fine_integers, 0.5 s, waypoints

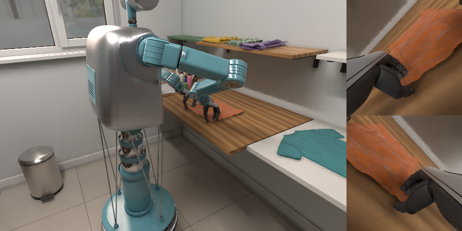R 441 -108 796, 3 1 -100, 100 0 3, 29, tips 15 25 124, 21 69 125, 4 69 125. L 443 110 795, 3 -1 -100, -100 0 -3, 29, tips 15 -25 124, 21 -69 125, 4 -69 125. Base. Camera -288 -978 1328, 44 80 -41, 87 -50 -2
44082,-10829,79561,22068,22070,433,2909,1462,2473,12440,2093,6905,12520,429,6861,12501,44253,10974,79533,-22081,22096,-428,2930,1493,-2460,12421,2112,-6912,12517,424,-6869,12509,0,0,0

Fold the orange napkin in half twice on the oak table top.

44615,-10818,79463,22065,22063,436,1435,1505,3229,12456,2091,6070,12526,431,6080,12506,44901,11054,79446,-21992,22022,-411,1522,1483,-3144,12439,2110,-6184,12521,426,-5959,12517,2,-1,0
